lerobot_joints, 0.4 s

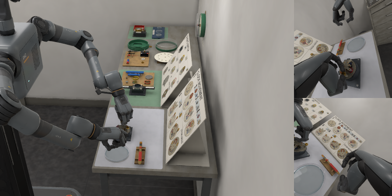R joints 75 86 -121 120 -32 -30 128, 520 -212 112, 29 9 -95, 91 29 30, 11, tips 17 27 107, 26 66 109, 6 43 75, -13 40 66. L joints 42 51 -70 112 43 -44 22, 511 34 49, 0 1 -100, -59 81 1, 0, tips 16 -34 107, 25 -57 109, 6 -44 66, -13 -40 59. Torso joints 761. Base. Camera 685 -1330 1092, -3 84 -55, 100 5 1
{"right_j1.pos": 75.0, "right_j2.pos": 85.8, "right_j3.pos": -120.8, "right_j4.pos": 119.9, "right_j5.pos": -32.1, "right_j6.pos": -30.4, "right_j7.pos": 128.0, "right_grip.pos": 11, "right_thumb_x.pos": 17.0, "right_thumb_y.pos": 27.2, "right_thumb_z.pos": 107.5, "right_index_x.pos": 25.7, "right_index_y.pos": 66.0, "right_index_z.pos": 109.0, "right_middle_x.pos": 5.6, "right_middle_y.pos": 43.3, "right_middle_z.pos": 74.9, "right_ring_x.pos": -13.1, "right_ring_y.pos": 40.2, "right_ring_z.pos": 66.4, "left_j1.pos": 42.2, "left_j2.pos": 51.0, "left_j3.pos": -70.3, "left_j4.pos": 111.8, "left_j5.pos": 43.1, "left_j6.pos": -43.6, "left_j7.pos": 22.2, "left_grip.pos": 0, "left_thumb_x.pos": 16.2, "left_thumb_y.pos": -34.1, "left_thumb_z.pos": 106.9, "left_index_x.pos": 24.9, "left_index_y.pos": -57.0, "left_index_z.pos": 108.8, "left_middle_x.pos": 5.6, "left_middle_y.pos": -43.7, "left_middle_z.pos": 66.0, "left_ring_x.pos": -13.3, "left_ring_y.pos": -40.4, "left_ring_z.pos": 58.8, "t1.pos": 760.9, "forward.pos": 0.0, "left.pos": 0.0, "turn_left.pos": 0.0}

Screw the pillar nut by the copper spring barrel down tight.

{"right_j1.pos": 75.1, "right_j2.pos": 85.6, "right_j3.pos": -120.9, "right_j4.pos": 119.9, "right_j5.pos": -31.8, "right_j6.pos": -30.6, "right_j7.pos": 127.7, "right_grip.pos": 12, "right_thumb_x.pos": 17.0, "right_thumb_y.pos": 27.3, "right_thumb_z.pos": 107.5, "right_index_x.pos": 26.0, "right_index_y.pos": 65.5, "right_index_z.pos": 108.5, "right_middle_x.pos": 5.6, "right_middle_y.pos": 43.3, "right_middle_z.pos": 75.0, "right_ring_x.pos": -13.3, "right_ring_y.pos": 40.0, "right_ring_z.pos": 65.7, "left_j1.pos": 56.9, "left_j2.pos": 49.0, "left_j3.pos": -74.7, "left_j4.pos": 99.6, "left_j5.pos": 93.7, "left_j6.pos": -45.8, "left_j7.pos": -41.3, "left_grip.pos": 0, "left_thumb_x.pos": 18.5, "left_thumb_y.pos": -41.5, "left_thumb_z.pos": 103.6, "left_index_x.pos": 23.9, "left_index_y.pos": -48.2, "left_index_z.pos": 104.3, "left_middle_x.pos": 5.6, "left_middle_y.pos": -44.7, "left_middle_z.pos": 63.0, "left_ring_x.pos": -13.2, "left_ring_y.pos": -41.1, "left_ring_z.pos": 57.6, "t1.pos": 760.7, "forward.pos": 0.0, "left.pos": 0.0, "turn_left.pos": 0.0}
